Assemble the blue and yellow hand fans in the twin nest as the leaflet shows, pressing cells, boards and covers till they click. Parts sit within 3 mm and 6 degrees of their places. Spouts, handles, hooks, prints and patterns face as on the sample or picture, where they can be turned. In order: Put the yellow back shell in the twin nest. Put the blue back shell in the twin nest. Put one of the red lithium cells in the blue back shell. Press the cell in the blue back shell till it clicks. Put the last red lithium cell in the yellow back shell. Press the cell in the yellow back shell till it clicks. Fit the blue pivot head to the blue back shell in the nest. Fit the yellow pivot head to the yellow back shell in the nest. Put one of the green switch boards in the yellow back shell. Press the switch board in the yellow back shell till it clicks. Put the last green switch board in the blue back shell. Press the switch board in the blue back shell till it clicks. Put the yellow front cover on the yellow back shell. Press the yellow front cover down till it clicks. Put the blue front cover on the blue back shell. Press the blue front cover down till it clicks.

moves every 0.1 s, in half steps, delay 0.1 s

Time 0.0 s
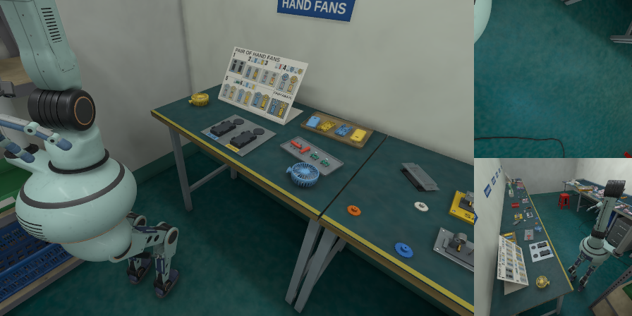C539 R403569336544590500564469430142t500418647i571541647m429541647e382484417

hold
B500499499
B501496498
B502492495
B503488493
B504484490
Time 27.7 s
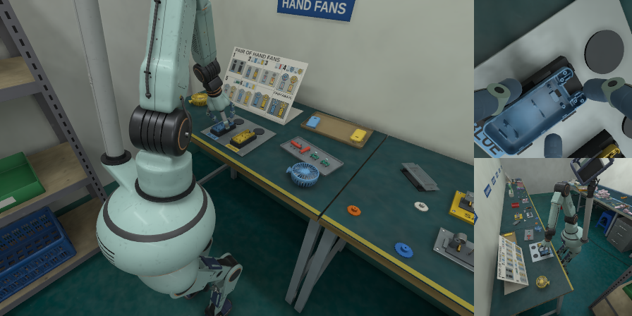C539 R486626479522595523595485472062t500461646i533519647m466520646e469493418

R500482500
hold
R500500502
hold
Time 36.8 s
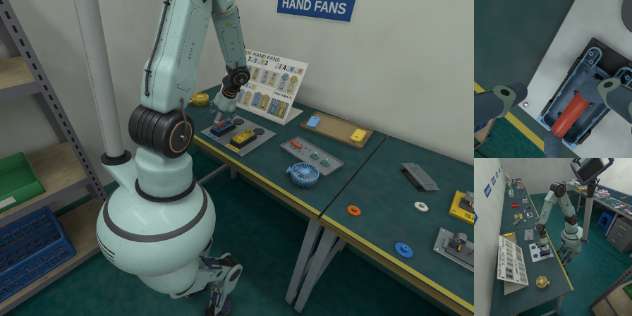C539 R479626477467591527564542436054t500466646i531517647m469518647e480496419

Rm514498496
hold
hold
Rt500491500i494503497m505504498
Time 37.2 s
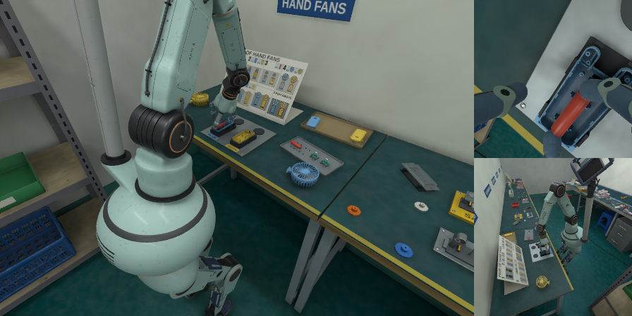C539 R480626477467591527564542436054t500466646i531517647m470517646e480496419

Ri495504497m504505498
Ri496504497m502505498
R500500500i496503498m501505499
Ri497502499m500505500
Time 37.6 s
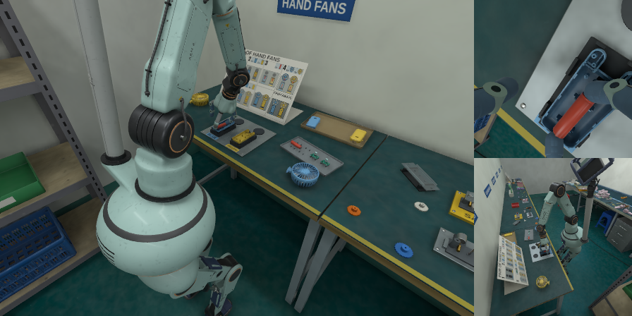C539 R480626477467591527564542436063t500457646i532522645m469520645e480496419

Ri498501500m499504501
R500500500i499501500m498504501
Ri500501501m497505501
R500496500m496505502
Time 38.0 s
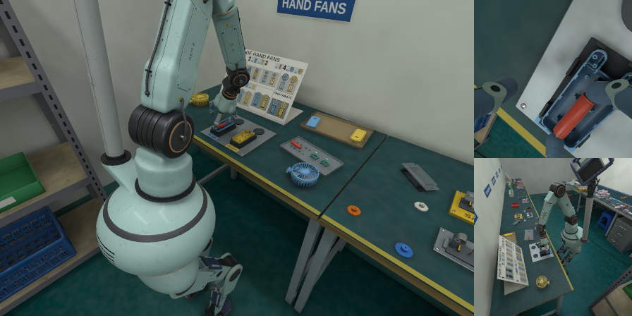C539 R479626477467591527564542436064t500457646i533522645m469520645e480496419

R500490500i501500501m494505502
R500486500m494504502
R500484500i503499501m495502501
R500486500m498498500
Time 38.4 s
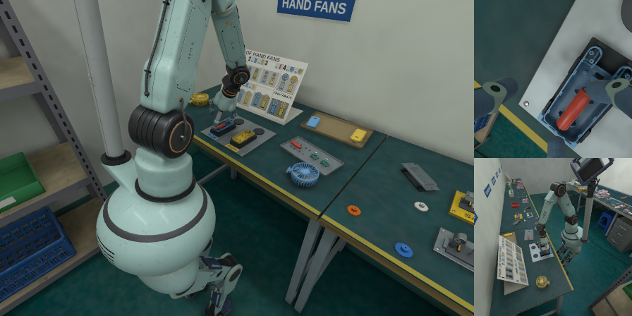C539 R479623477467591527564542436070t500457646i535522646m463525647e479495417

Rm500497499
Rm501497499
Ri501500500
Rm500499500
R500500500498500500500t500505500i496497500m504497500
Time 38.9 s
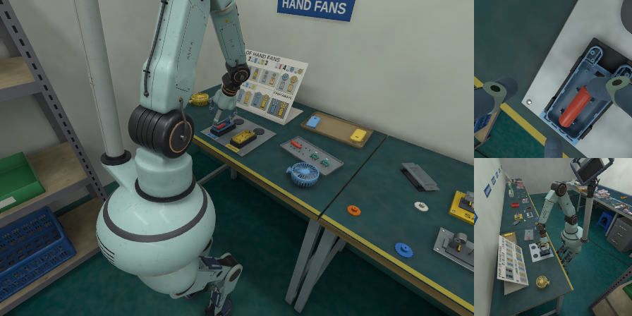C539 R479623477467591527564542436070t500457646i537522647m463522646e479495417

R502500498496500498500
R502500498495500493500t500505500i495497500m504497500
R500500498493500491500t500505500i495497500m504498500
R500500498493500489500t500505500i495497499m504498500
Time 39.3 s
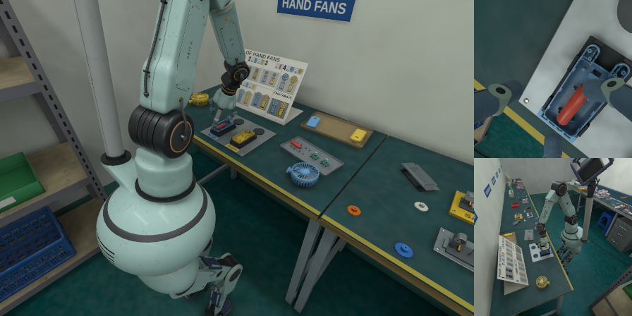C539 R480623477471593523566537434058t500463646i532518647m467519647e478494417

R502500498491500489500t500505500i495497500m504498500
R502500498489500489500t500504500i495497500m504498500
R500502498489498487500t500504500m504498500
R500502498490498485500t500504500i495497500m504498500
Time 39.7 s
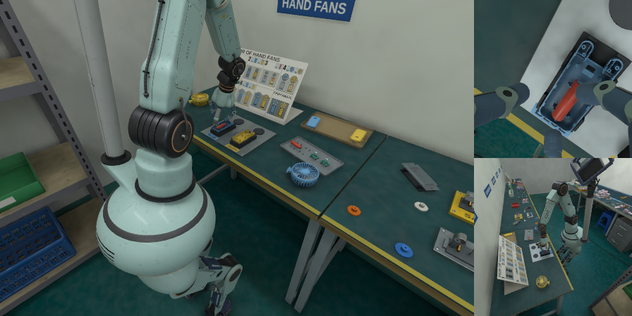C539 R480623476479596516569526433046t500469646i526515647m472516646e476494417

R500502500490500485500t500504500i495497500m504497500
R502502500491500487500t500504500i495497500m504497500
R502502500491500487500t500504500i495497500m504498500
R500502500489500487500t500504500i495497500m504498500
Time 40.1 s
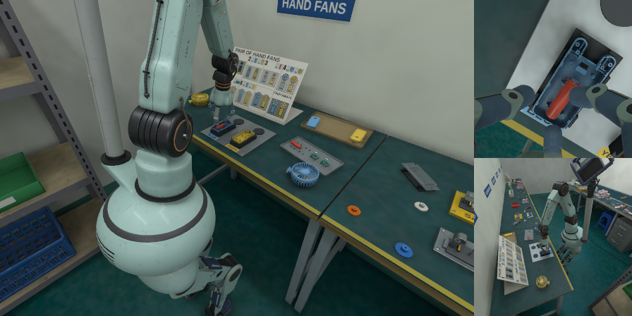C539 R481623476489599509571514431035t500474646i520512647m477513646e473494418

R500502500489498487500t500504500i495497500m504498500
R500502500491498489500t500504500i495497500m504498500
R500504500493500491500t500504500i495497500m504498500
R500506500495500493500t500504500i495497499m504497500
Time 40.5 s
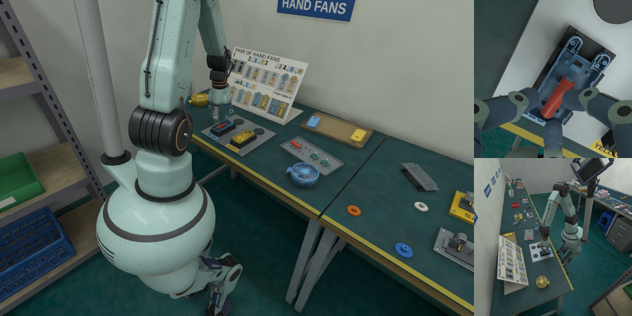C539 R481624476497600503572504431024t500479646i514508647m481511647e472495421

R500508500496500496500t500504500i495497499m504497500
R500510500498500496500t500504500i495497500m504497500
R500516500t500504500m504498500
R498520498t500504500i496497500m504498500
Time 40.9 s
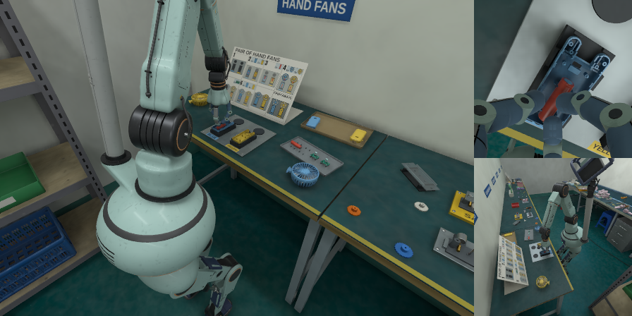C539 R481626476501600501572500431012t500484646i509505646m486507646e472496423

R498522498t500505500i496497500m504498500
R498524500t500505500
Rt500505500i496499501m504500501
Rt500505500m504500501
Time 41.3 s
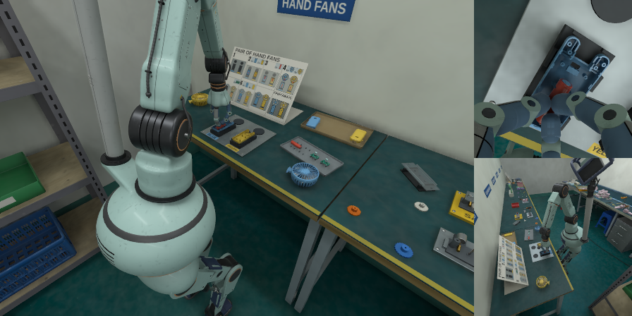C539 R482626475501600501572500431005t500490647i507503646m487505646e472496423

Rt500505500
R496526500t500505500m505499500
R496520500t500487499i513509500m494506500
R496512500t500477499i526517498m482514499
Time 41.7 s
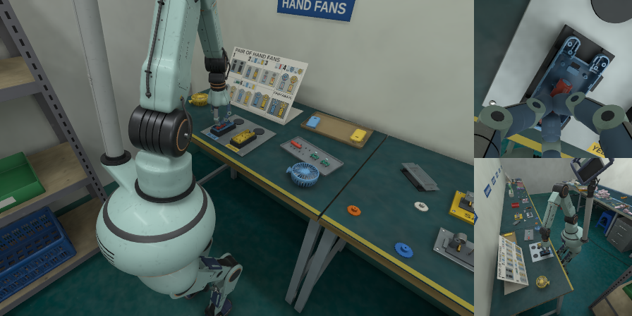C539 R481626475501600501572500431006t500490648i508503646m488506646e472496423

R504496498500496502500t500474499i537523496m470520498
R519472492502492504500t500478500i537522497m467520499
R544466483503484506500i516509500m484509500
R572476472505474507500i499499502m499499501
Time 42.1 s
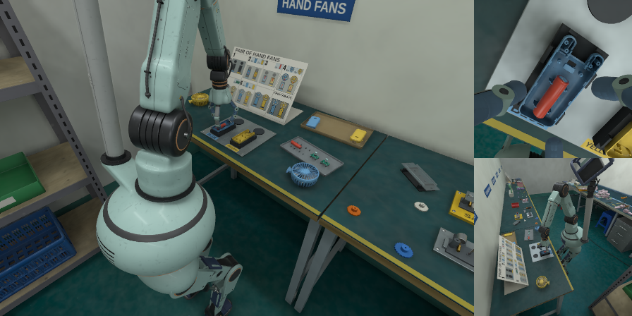C539 R486622474498600502577503436078t500460647i545526643m458525645e473494419

R590490466507464509500i492495503m506496502
R597500463507458511500m505496501
R599506463507454513500m503498501
R599508463506450515500i498499501
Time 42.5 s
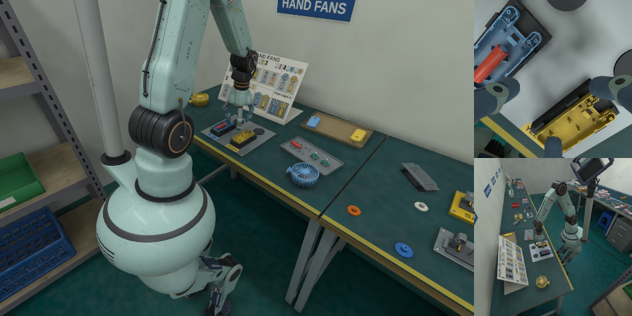C539 R506622466489599506592512462069t500459647i537522646m463521646e482495415

R599508465504448515500
R597510465504446515500
R597510463502444516500
R599510465500446516500
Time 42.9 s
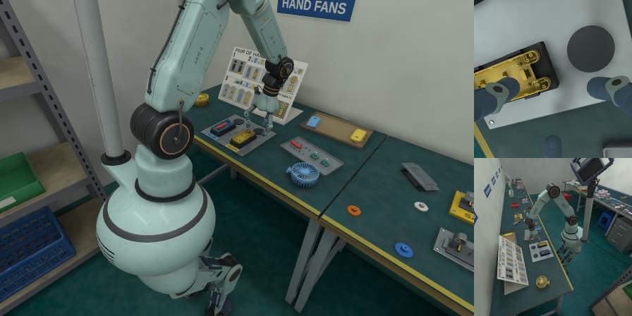C539 R527623458475597502597525501068t500459647i536521647m464521647e496502417

R599512465498448516500
R599512465496450514500
R590510468495452511500
R576508472495458511500
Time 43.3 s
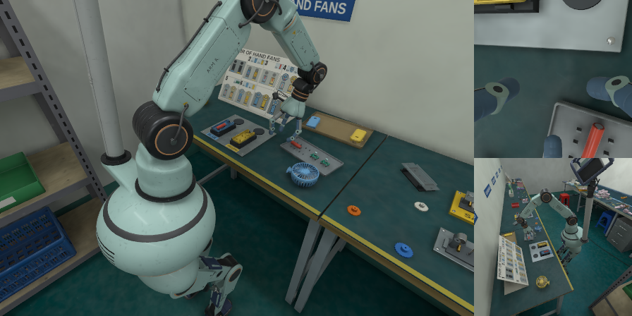C539 R548625450466594489587535535067t500459647i536521647m464521647e511515420

R557506480495464509500
R536504488495470508500
R519502494496480504500
R506502499498490502500
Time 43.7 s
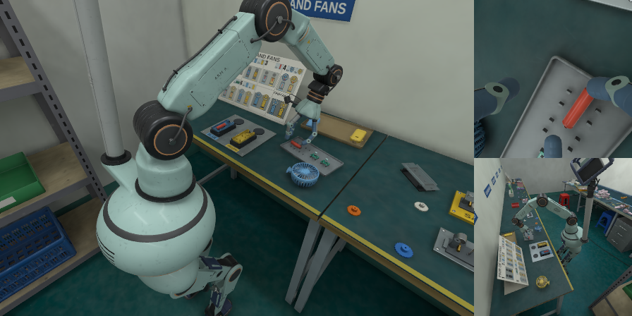C539 R557626447464591478574542552067t500459647i536521647m464521647e517523422

hold
R500500500
hold
R500506500
R500516502500500498500
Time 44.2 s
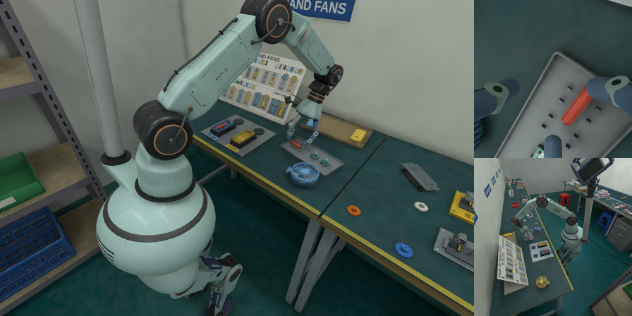C539 R557626446464591477573542553067t500459647i536521647m464521647e518524422

R500522502
R500522500
R500518498
R502510496
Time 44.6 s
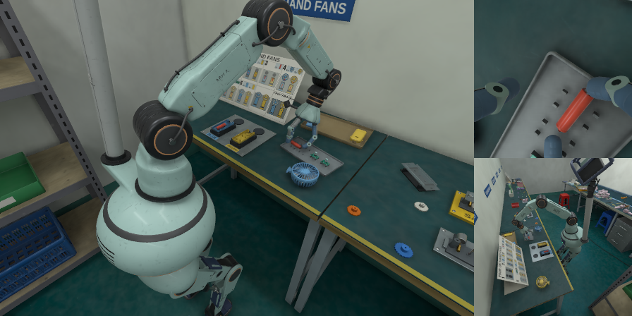C539 R557631447465591477574542553067t500459647i536521647m464521647e519526423

R505504494
R505504492
R505506492
R505506494
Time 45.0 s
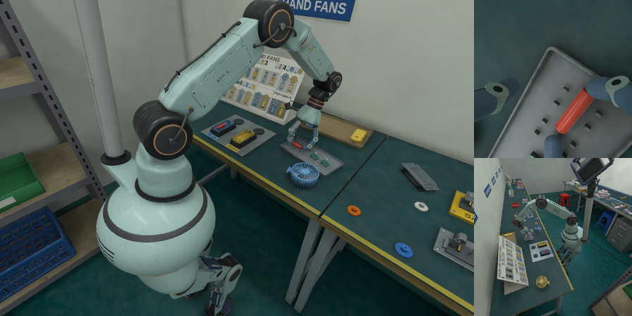C539 R558632445465591477574542553067t500459647i536521647m464521647e519526423

hold
R500502498
hold
R500500500
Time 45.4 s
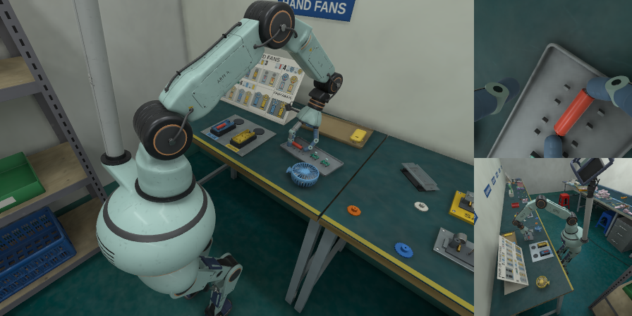C539 R558633445465591477574542553067t500459647i536521647m464521647e520526423

hold
Rt500506500i495497500m505497500
hold
Rt500506500
Rt500503499i497498499m503498499
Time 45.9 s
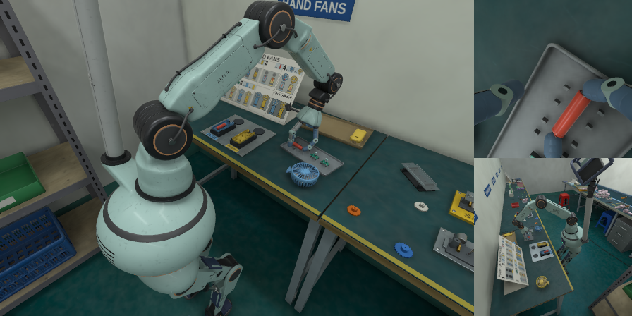C539 R558633445465591477574542553058t500464647i533519647m468518647e520526423

Rt500505498i494496498m506497498
Rt500500499i497499500m503499500
R500494500t500499500
R500484500t500498501i497500500m503500500
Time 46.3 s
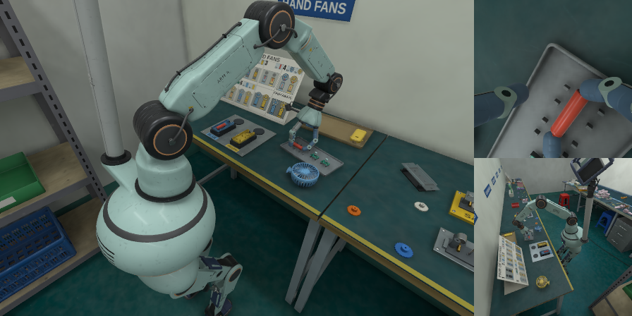C539 R558632445465591477574542553055t500466646i532517647m468517647e519526423

R490472501500492500500i496500500
R471462505500476500500m504499500
R449460510500460500500i495499499
R428464514500446500500m505499499
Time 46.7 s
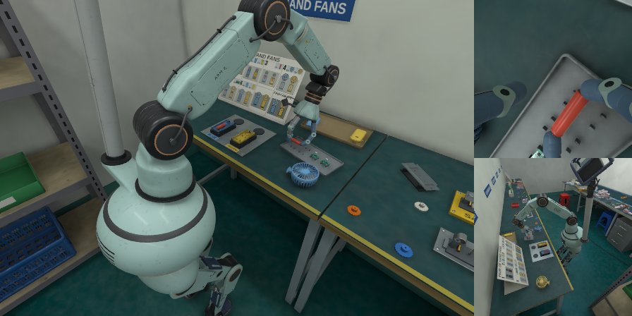C539 R552625446470591472564541565056t500466647i532518647m468518647e513519423

R414472515500432502500i495499499
R410478514498422502500i495499499m506499499
R410482512498418500500i494499499m506499499
R408484514500414500500
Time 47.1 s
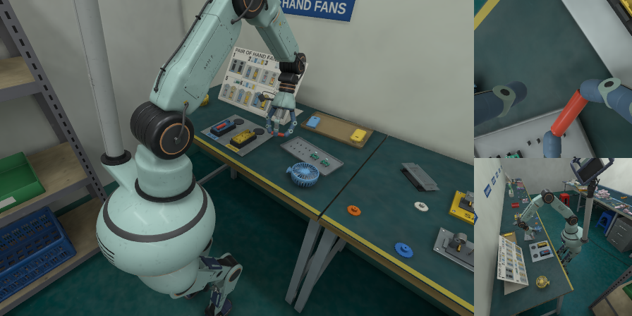C539 R534620448490591459520542589055t500466647i531518647m468517647e496507425

R410486512500416502500m507499499
R408490512498416502500m507499498
R412498512498422500500i493499498
R420506511500428500500m507499498
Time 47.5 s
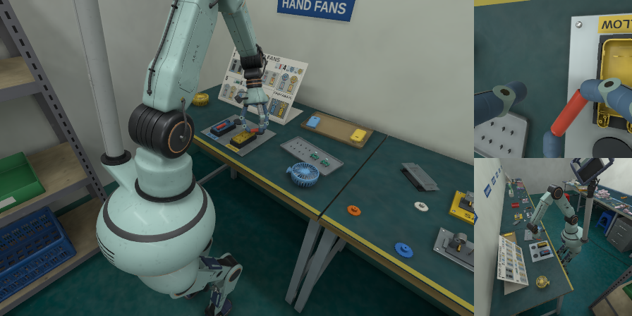C539 R515618451517590461464543583055t500466647i531518647m469517647e480498423

R441512507500436502500m508499498
R468518502500448502500i492499498
R486516500500466502500
R496506500500486502500i492498498
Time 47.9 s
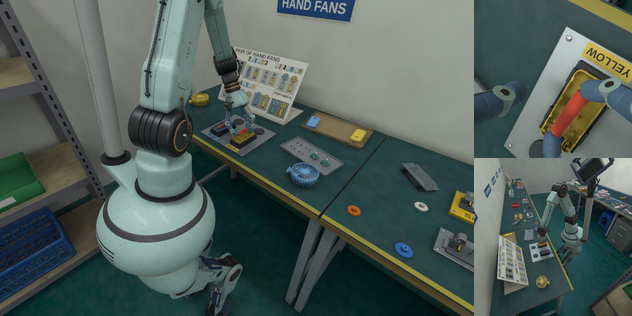C539 R507621452530590470435543563055t500466647i531517647m469517647e474496421

Ri491498498m509499498
R502500500502500500500
hold
hold
